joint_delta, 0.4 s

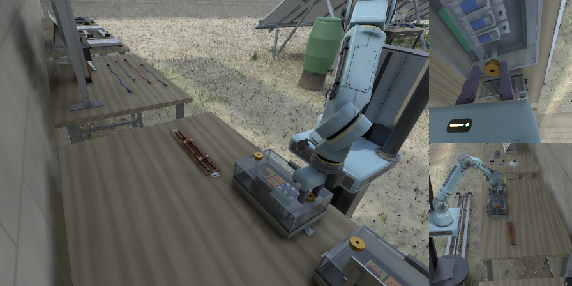R joints -19 31 12 103 -23 54 -64, 506 231 109, 0 0 -100, -100 8 0, 36. Torso joints 508. Base. Camera 954 437 524, -46 -69 -56, -85 53 5

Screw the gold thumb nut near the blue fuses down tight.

R517501521501485501427482 B500500500
